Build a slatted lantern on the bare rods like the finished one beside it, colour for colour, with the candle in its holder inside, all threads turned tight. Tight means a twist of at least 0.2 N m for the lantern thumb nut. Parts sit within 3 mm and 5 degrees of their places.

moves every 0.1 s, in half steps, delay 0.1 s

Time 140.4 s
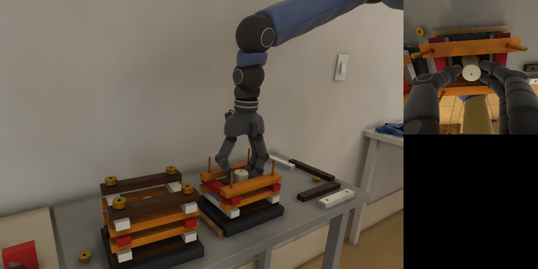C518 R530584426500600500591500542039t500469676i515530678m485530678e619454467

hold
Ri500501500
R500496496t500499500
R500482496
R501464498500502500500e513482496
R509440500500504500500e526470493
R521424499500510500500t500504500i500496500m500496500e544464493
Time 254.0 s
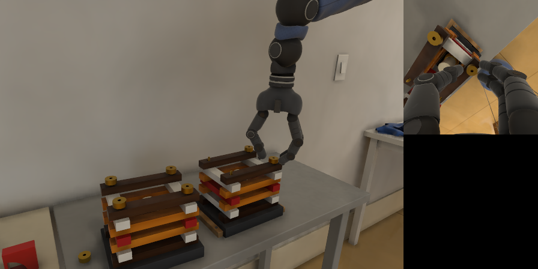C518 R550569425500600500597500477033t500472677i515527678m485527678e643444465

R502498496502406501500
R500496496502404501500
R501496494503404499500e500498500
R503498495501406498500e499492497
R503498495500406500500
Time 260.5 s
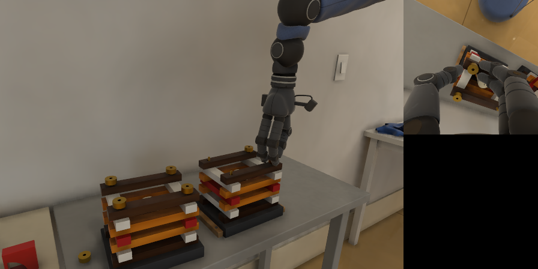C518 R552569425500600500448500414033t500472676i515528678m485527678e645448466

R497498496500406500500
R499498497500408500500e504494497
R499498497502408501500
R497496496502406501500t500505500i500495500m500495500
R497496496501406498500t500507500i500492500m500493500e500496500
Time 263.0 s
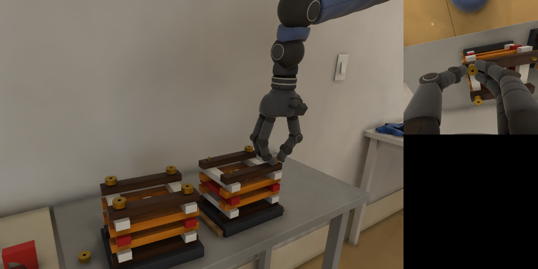C518 R552570424500600500404500472016t500481676i515518678m485521678e644450467

Rt500492500i500508500m500506500
R501498498t500492500i500508500
Ri500508500
Ri500503500
R499496497500492500500t500499500
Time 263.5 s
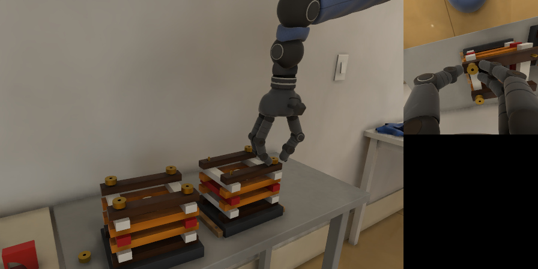C518 R552570425500600500404500472032t500472676i515528678m485527678e644450467

R499496497500476500500e505498498
R499496497502452501500t500500501
R499496497502426501500
R498496499500408500500e503498499
R498498499500404500500
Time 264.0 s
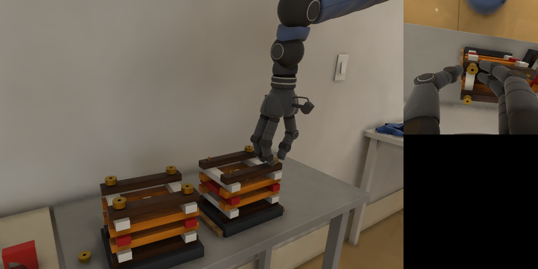C518 R552570425500600500425500434033t500472677i515528678m485527678e645450467

R496496498502404501500e501496498
R497498496503404499500
R497496496503404499500e498496499
R497498496500404500500
R497496496500404500500e501498498
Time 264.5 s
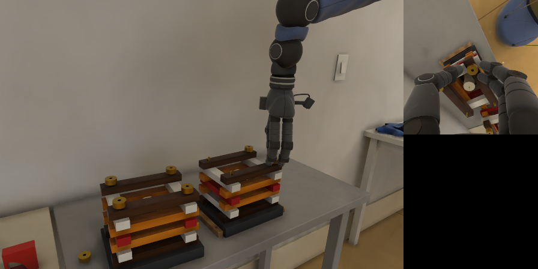C518 R551570425500600500506500400033t500472677i515528678m485527678e643448466

R497498496500404500500
R498496495502402501500e497496496
R498498495502404501500
R498496495502404501500e502492496
R500498496500404500500t500505500i500496501m500496501
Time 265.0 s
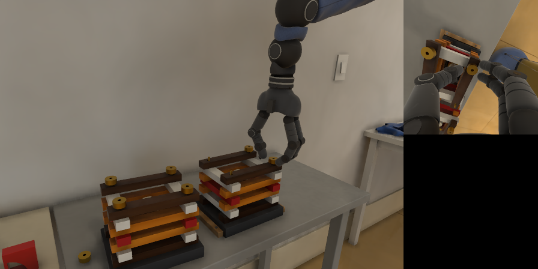C518 R550570424500600500583500444033t500472677i515528678m485527678e643446465

R500496496501404498500
R501498494503410499500t500505500i500496500m500495500e500498500
R500500496502430501500t500505500i500494500m500494500
R500502496500454500500t500505500i500494500m500494500
R502500496500478500500t500505500m500494500
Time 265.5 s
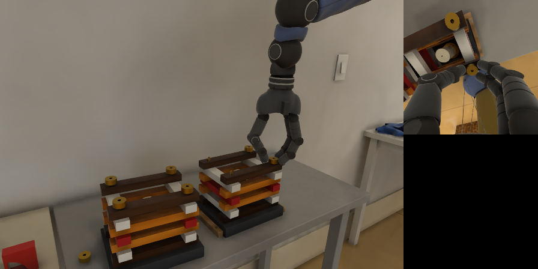C518 R550570424500600500598500518021t500478677i515522678m485521678e642444465

R501498498500504500500t500502500i500494500m500494500
R501498498500546500500t500500499i500494500m500499500e505506503
R500498500500582500500t500502499i500499499m500497499
R498498499500596500500t500514494i500492496m500489495e507508504
R498498499500598500500t500525489i500484492m500480491
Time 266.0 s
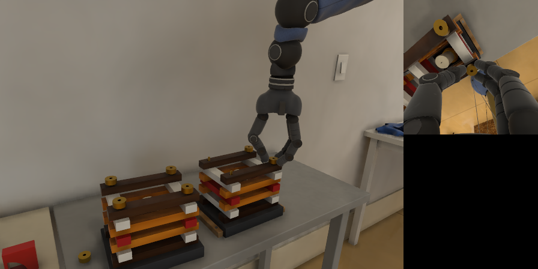C518 R550570424500600500596500473015t500480677i515517678m485518679e642445465

R500496500500596500500t500532484i500477490m500475488e509510505
R500496500499596502500t500530485m500475489
R503496499499598502500e512508502
R503496499500598500500t500528486
R501496498500596500500t500526487i500481492m500476489
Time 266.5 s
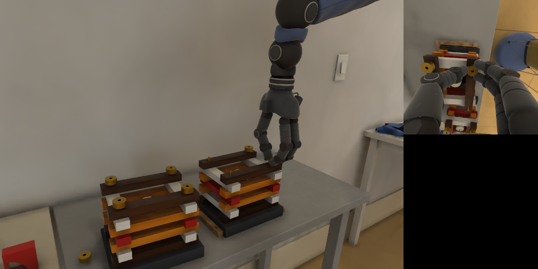C518 R551570425500600500546500411011t500483676i515516677m485517678e643447466

R501496498500596500500t500527486i500480491m500476489e507512504
R501496498500598500500t500528486i500479491m500475489
R501496498500598500500e505508503
R501496498500598500500
R501496498500592500500e506506501
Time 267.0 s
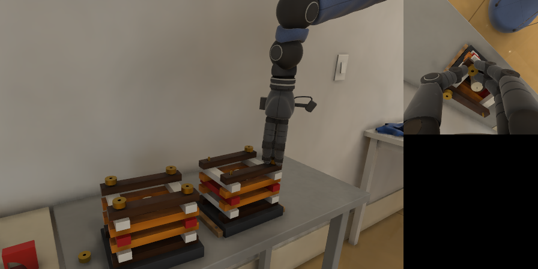C518 R551570425500600499458499409011t500483676i515516677m485517678e644449466

R499496497500574500500
R499496497500556500500
R498496499500548500500
R498496499502542501500
R498496499502526501500
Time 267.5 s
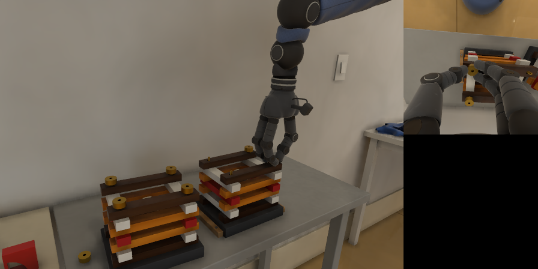C518 R552570424500600499414500449011t500483676i515516677m485517678e645450467

hold
hold
R498496499501512498500e500498500
R498496499500524500500
R498496499500528500500
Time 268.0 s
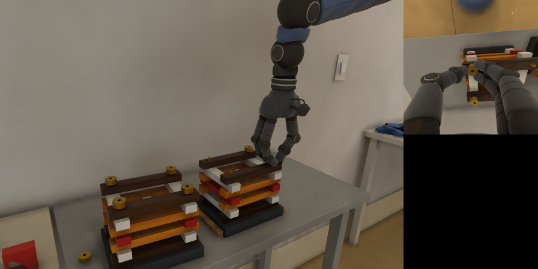C518 R552570424500600500407500464011t500483676i515516677m485517678e645451467

R498496499500526500500
R498496499502516501500
hold
hold
R498496499500512500500e503498499
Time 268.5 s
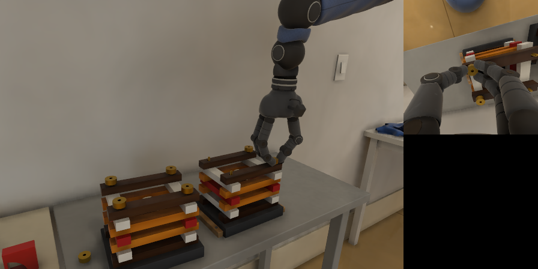C518 R552570424500600500403500475011t500483676i515515677m485517678e645451467

R498496499500524500500
R498496499500528500500
R500496500500526500500
R500496500500518500500
hold
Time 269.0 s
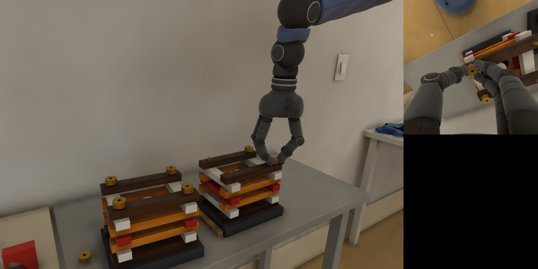C518 R552570424500600500400500494011t500483676i515515677m485517678e645451467

hold
R500496500500512500500
R498496499500524500500
R498496499502528501500
R500496500503526499500e504496500
